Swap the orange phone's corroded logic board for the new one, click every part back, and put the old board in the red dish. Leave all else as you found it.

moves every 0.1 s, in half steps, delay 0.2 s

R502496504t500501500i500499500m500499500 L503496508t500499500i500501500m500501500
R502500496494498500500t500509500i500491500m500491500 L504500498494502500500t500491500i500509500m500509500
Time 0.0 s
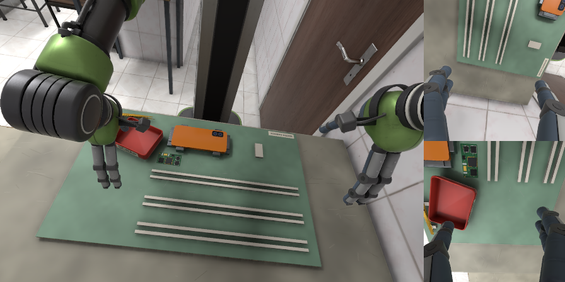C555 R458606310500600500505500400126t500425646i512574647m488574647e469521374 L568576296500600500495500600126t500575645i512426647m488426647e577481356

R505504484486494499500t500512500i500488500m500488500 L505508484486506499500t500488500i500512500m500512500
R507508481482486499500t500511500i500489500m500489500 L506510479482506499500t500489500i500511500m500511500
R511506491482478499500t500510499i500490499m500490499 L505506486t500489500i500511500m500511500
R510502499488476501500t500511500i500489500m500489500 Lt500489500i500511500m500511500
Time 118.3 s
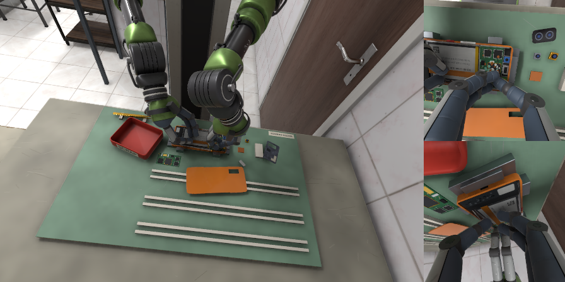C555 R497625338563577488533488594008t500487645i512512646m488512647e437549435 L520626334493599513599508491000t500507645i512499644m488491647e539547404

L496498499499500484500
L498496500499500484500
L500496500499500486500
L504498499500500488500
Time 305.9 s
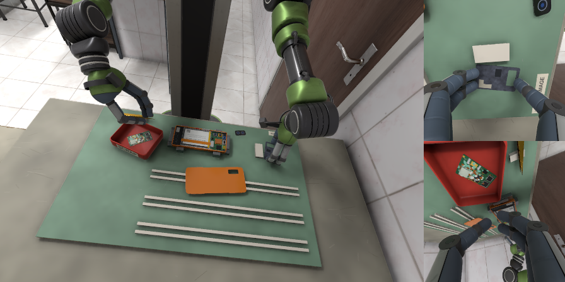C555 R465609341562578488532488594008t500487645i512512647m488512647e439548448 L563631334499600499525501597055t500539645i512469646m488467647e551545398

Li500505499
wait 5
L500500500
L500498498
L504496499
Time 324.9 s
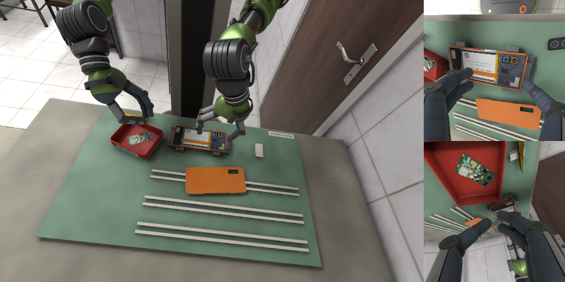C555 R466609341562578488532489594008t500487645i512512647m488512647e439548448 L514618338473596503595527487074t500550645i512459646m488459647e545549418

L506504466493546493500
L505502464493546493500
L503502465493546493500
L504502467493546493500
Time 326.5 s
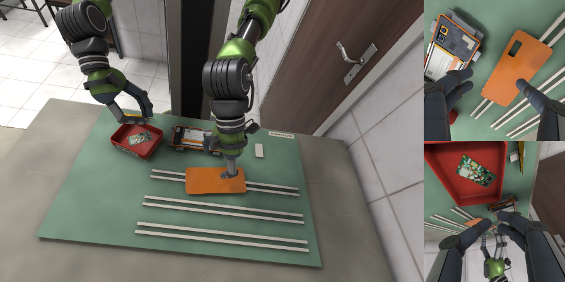C555 R465609341562578488532488594008t500487645i512512647m488512647e439548449 L516620315493600506540508409067t500543646i512459646m488459647e542548408

L503502471493540495500
L502502477495532497500
L503500485495522497500
L502500491498514498500
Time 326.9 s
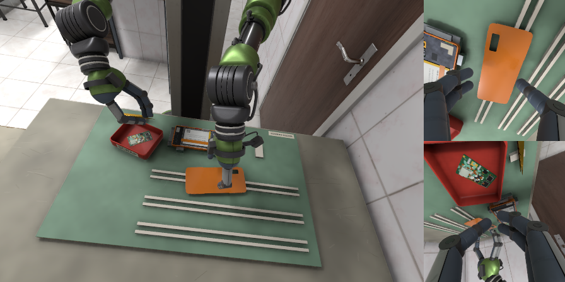C555 R465609341562578488532488594008t500487645i512512647m488512647e439548449 L517620309498600504516504401067t500543646i512459646m488459647e542547405

hold
hold
L500498500
hold
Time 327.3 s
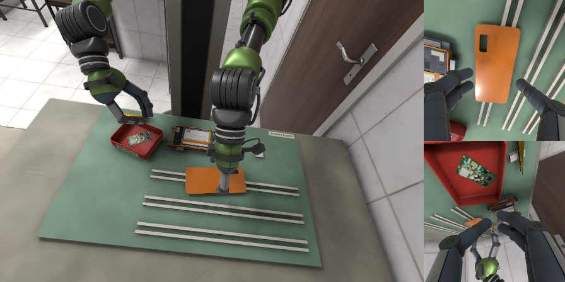C555 R465609341562578488532488594008t500487645i512512647m488512647e439548449 L517620307500600502506502400067t500543646i512459646m488459647e542547404

hold
L500506502
L499514504
L499526506
L499534506498498500500
L499534506
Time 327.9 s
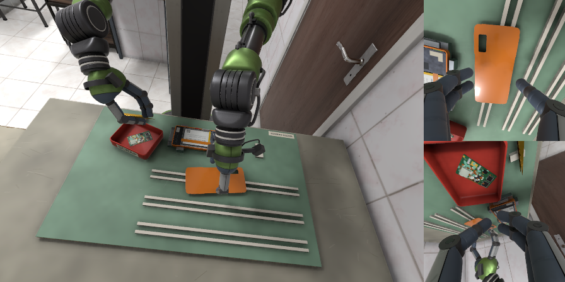C555 R465609341562578488532488594008t500487645i512512647m488512647e439548449 L517621307500600502506502400067t500543646i512459646m488459647e542547404

L498526502
L500518502
L500514502500500500500
hold
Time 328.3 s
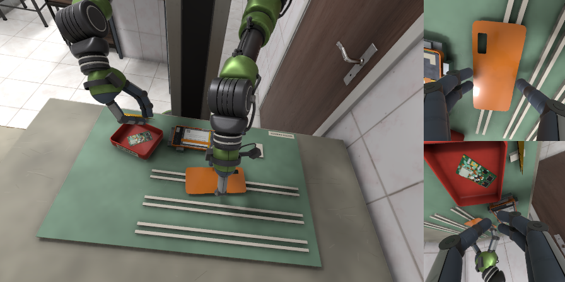C555 R465609341562578488532488594008t500487645i512512647m488512647e439548449 L517626308500600502506502400067t500543646i512459646m488459647e541547403

hold
hold
hold
Lt500496500i500504500m500504500
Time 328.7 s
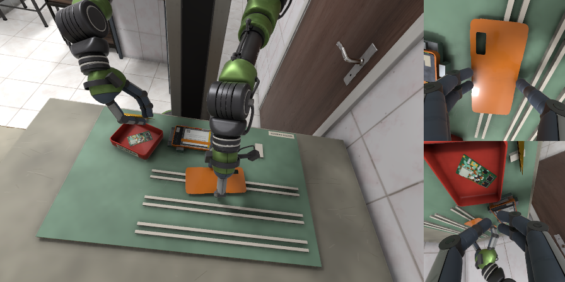C555 R465609341562578488532488594008t500487645i512512647m488512647e439548449 L517629307500600502507502400067t500543646i512459646m488459647e541546403

Lt500495500i500505500m500505500
Lt500495500i500505500
Lt500495500i500505500m500505500
Lt500495500i500501500m500505500
Lt500498500i500501500m500501500
Lt500496499i500503499m500503499
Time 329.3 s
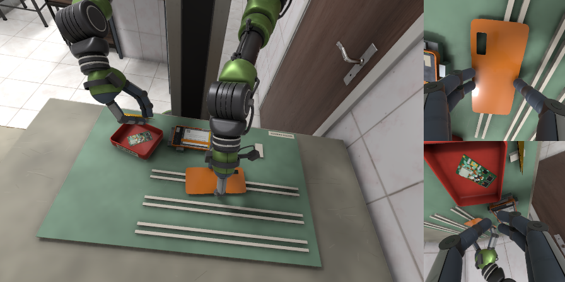C555 R465609341562578488532488594008t500487645i512512647m488512647e439548449 L517628307500600502507502400058t500539646i512463647m488463647e541546403

Lt500493498i500506499m500506498
Lt500492498
Lt500492499
hold
Lm500507499
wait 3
L500496502
L500492502
L500484502
L501478504
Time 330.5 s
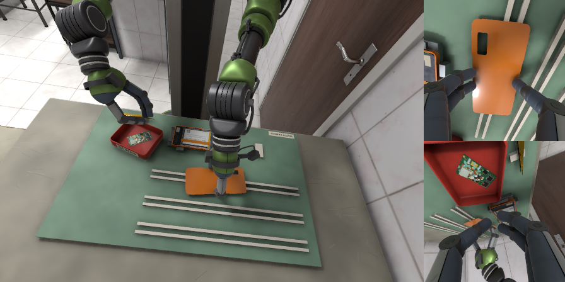C555 R465609341562578488532488594008t500487645i512512647m488512647e439548449 L517628307500600502507502400056t500537645i512464646m488464646e541546403

L496466513500502500500
L491458530500504500500
L479462561502508500500
L469476591504512501500
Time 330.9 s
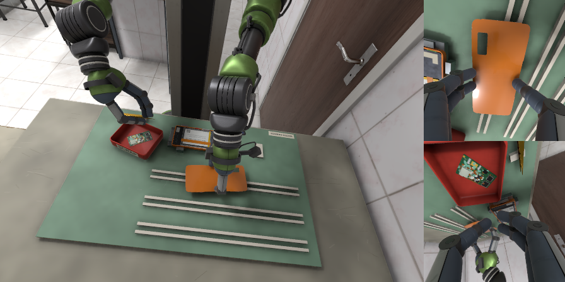C555 R465609340562578488532488594008t500487645i512512647m488512647e439548449 L517625308500600502506502400056t500537645i512464646m488464646e542547404

L461488613504516501500
L458492620504516501500
L461494613504516501500
L465498596504514501500
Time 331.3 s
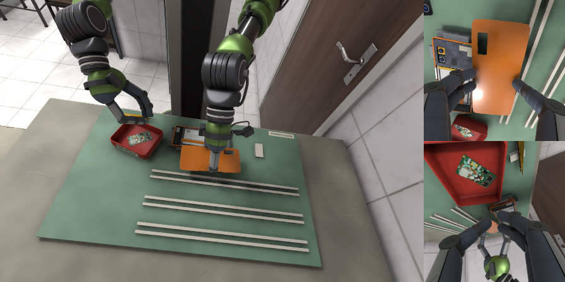C555 R465609341562577488532488594008t500487645i512512647m488512647e439548449 L512621323500600503499503400056t500537645i512464646m488464646e544549415

L477508570502510502500
L486516541502506502500
L494514522
L498508509
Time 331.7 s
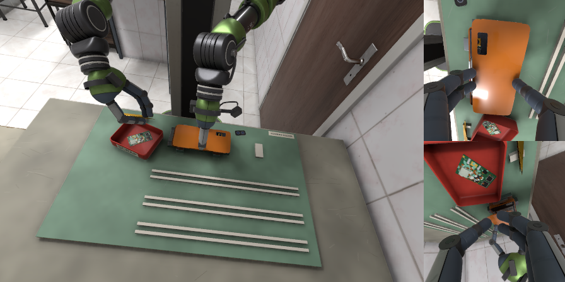C555 R465609341562577488532488594008t500487645i512512647m488512647e439548448 L506620337500600505492505400056t500537645i512464646m488464646e549550426

hold
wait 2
L500504502
L500510502502500498500
L500514502
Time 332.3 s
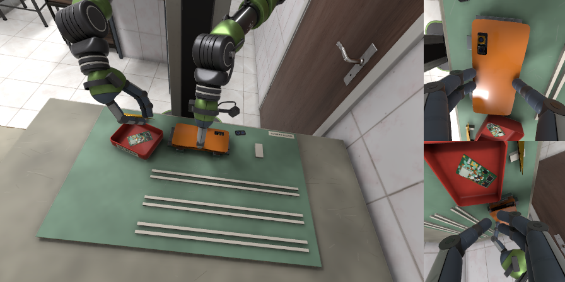C555 R465609341562578488532488594008t500487645i512512647m488512647e439548448 L506622339499600506491506401056t500537645i512464646m488464646e549550427

L500512502
L499508504
L497504505
L497502507
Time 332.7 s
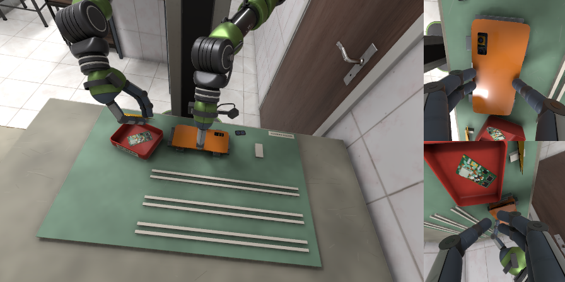C555 R465609340562578488532488594008t500487645i512512647m488512647e439548448 L506624339500600507491507401056t500537645i512464646m488464646e549550426

L497502507
hold
hold
hold
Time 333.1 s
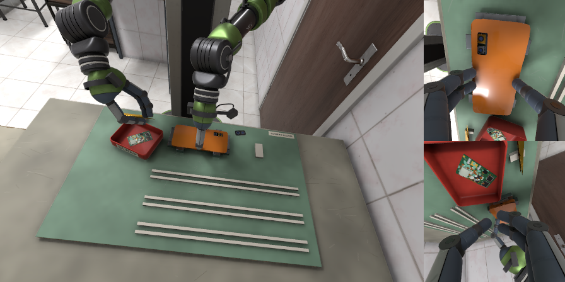C555 R465609341562578488532488594008t500487645i512512647m488512647e439548448 L505625340500600506491506401056t500537645i512464646m488464646e549550427

L499500506m500507499
L500500508t500495500i500504500m500505500
L498502511t500499500i500501500m500501500
L498502513t500503500i500498500m500498500
L498504511t500503500i500497500m500497500
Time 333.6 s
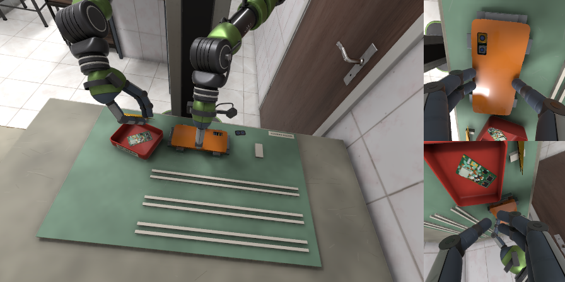C555 R465609340562578488532488594008t500487645i512512647m488512647e439548448 L505625340500600506491506401056t500537645i512464646m488464646e549550427

Lt500503500i500497500m500497500
hold
Lt500501501
Lt500501501
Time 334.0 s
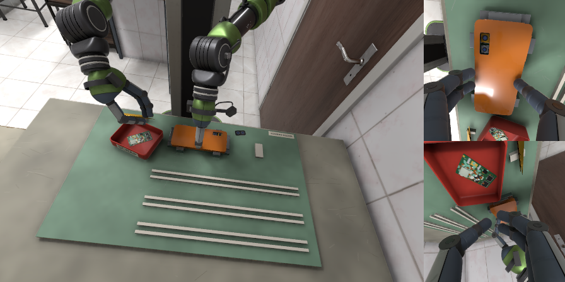C555 R465609341562578488532489594008t500487645i512512647m488512647e439548448 L505625341500600506492506401061t500540645i512462647m488462647e550550427

hold
L500502502
L500498502
L502496500
L502494498
L503492495498500500500
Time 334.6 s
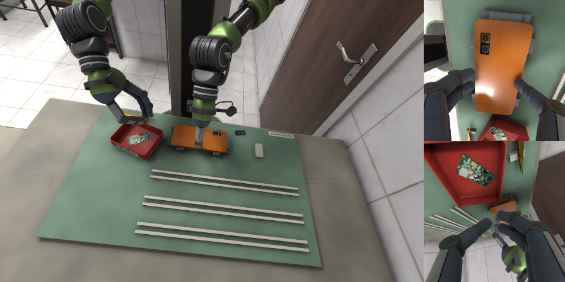C555 R465609341562578488532488594008t500487645i512512647m488512647e439548448 L505625341500600506491506401062t500540646i512461647m488461646e550550428

L503492493496500501500
L503494495t500499500
hold
hold
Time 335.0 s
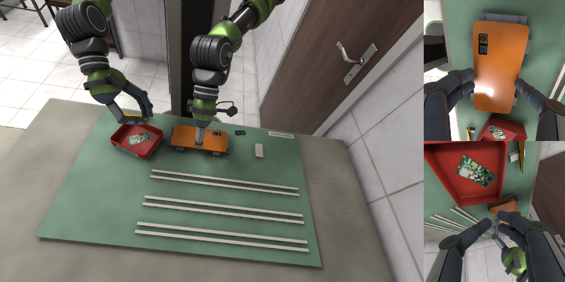C555 R465609340562578488532488594008t500487645i512512647m488512647e439548448 L505624340500600505491505401062t500541646i512461647m488461646e550550427

hold
Lt500496500i500504500m500504500
Lt500495500i500505500m500505500
Lt500495500i500505500m500505500
Lt500495500i500505500m500505500
Lt500490498i500507499m500507499
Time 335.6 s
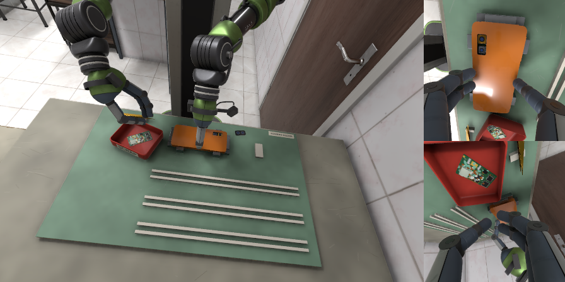C555 R465609340562578488532488594008t500487645i512512647m488512647e439548448 L505624340500600505491505400057t500537646i512464647m488464647e550550428

Lt500498500i500502500m500502500
hold
hold
hold
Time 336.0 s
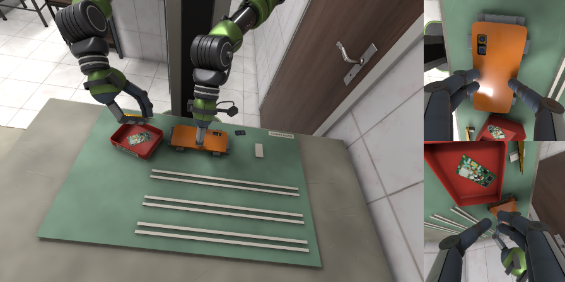C555 R465609341562578488532488594008t500487645i512512647m488512647e439548448 L505624340500600505491505400043t500530645i512470646m488470646e550550428

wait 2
L500504502
L498508502
L499514504
L499516504
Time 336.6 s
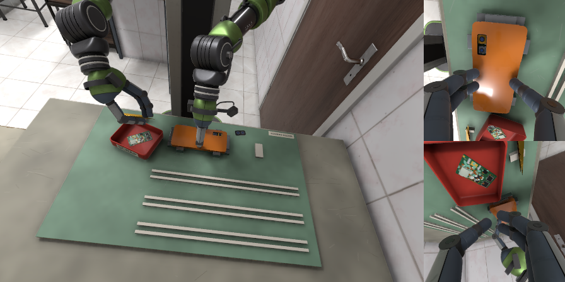C555 R465609341562578488532488594008t500487645i512512647m488512647e439548448 L505624340500600505491505400047t500533646i512469647m488469646e550550428

L501522506
L501526508t500501500
L502530510
L502534510t500502501
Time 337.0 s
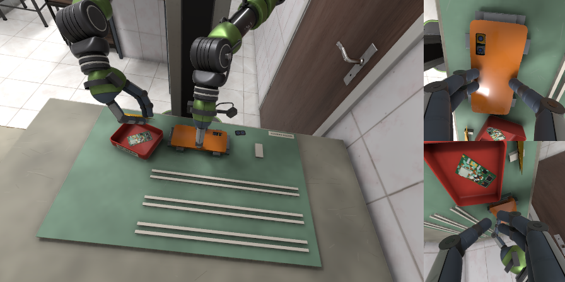C555 R465609341562578488532489594008t500487645i512512647m488512647e439548448 L505625340500600503492503400046t500531645i512468646m488468646e550549427

hold
Lt500503502
Li500501501
hold
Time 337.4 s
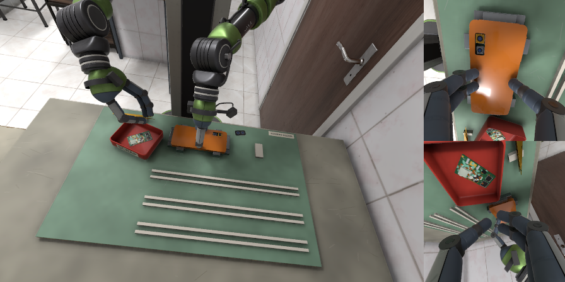C555 R466609341562578488532489594008t500487645i512512647m488512647e439548448 L505625340500600502492501400046t500531644i512468646m488468646e550549427

Lt500504503
hold
L502528510t500494502i500508501m500508501
L501520508t500490501i500512500m500512500
L501510506t500489501
L501500506t500488500i500513500m500513500
L506488511t500487500i500506500m500505500
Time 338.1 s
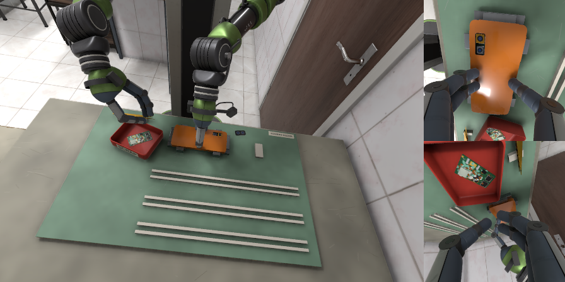C555 R465609341562578488532489594008t500487645i512512647m488512647e439548448 L505625339500600501492501400042t500530646i512470647m488473647e550550428

L517476515506498499500t500493499i500505500m500505500
L541472521502494500500t500494500i500505500m500504500
L575480529498486500500t500485494i500513496m500513496
L603494537498482500500t500497500i500503500m500502500
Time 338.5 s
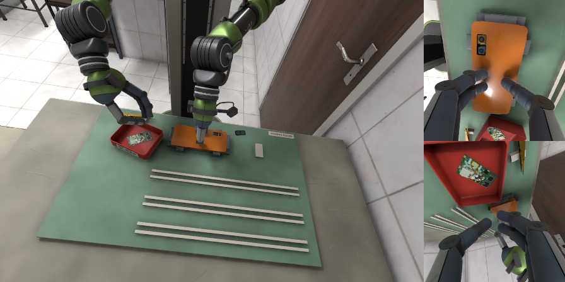C555 R465609340562578489532488594008t500487645i512512647m488512647e439548448 L505624340500600504492504400020t500519646i512481647m488483647e550550428

L620502542496478501500
L620504544496478499500
L610504542496480499500
L590504536498484498500
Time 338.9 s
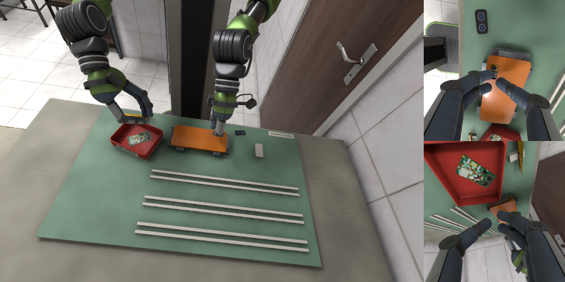C555 R465609341562577488532488594008t500487645i512512647m488512647e439548448 L520622345499600503500503400007t500512645i512488646m488488646e554549439

L564502526498488498500
L540502517
L522500508
hold
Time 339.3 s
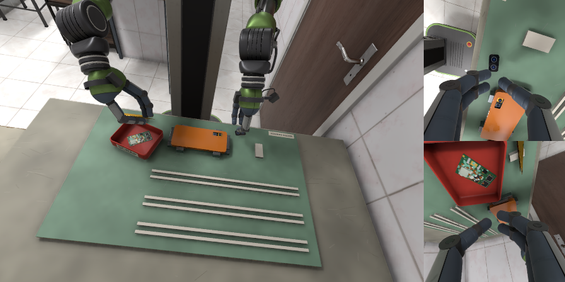C555 R465609341562578488532489594008t500487645i512512647m488512647e439548448 L536622351499600501511501401011t500515646i512487647m488486647e555546449

hold
hold
hold
L498508502
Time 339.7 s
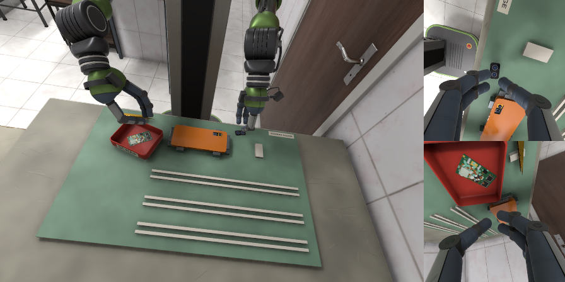C555 R465609341562578488532488594008t500487645i512512647m488512647e439548448 L539622352500600501512501401011t500515646i512487647m488486647e554546451

L500516502
L500528502
L500536502
L500534502
L500526502
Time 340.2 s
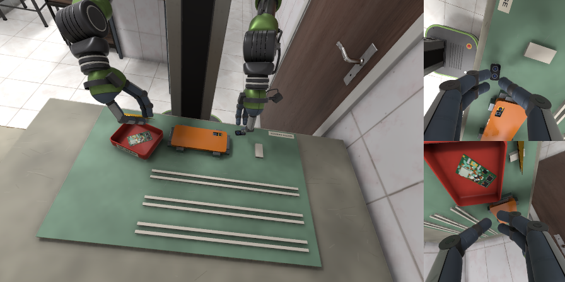C555 R465609341562578488532489594008t500487645i512512647m488512647e439548448 L539625352500600501512501401011t500515646i512487647m488486647e554546450

L500518500
L500514500
hold
hold
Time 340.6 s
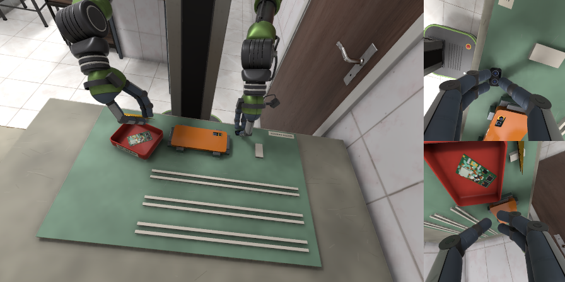C555 R465609341562578488532488594008t500487645i512512647m488512647e439548448 L539629352500600501512501401011t500515646i512487647m488486647e554546449

hold
Lt500496500i500504500m500504500
Lt500495500i500505500m500505500
Li500505500m500505500
Lt500494500i500506500m500505500
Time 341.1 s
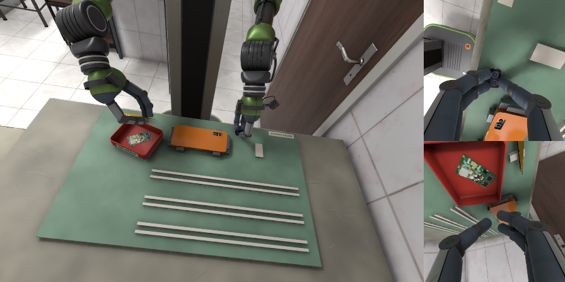C555 R465609341562578488532489594008t500487645i512512647m488512647e439548448 L539630352500600500512501401011t500514645i512487647m488487647e554547449

Lt500497500i500503500m500501500
Lt500496498i500503498m500503498
Lt500493496i500506497m500506497
Lt500490495i500508496m500508496
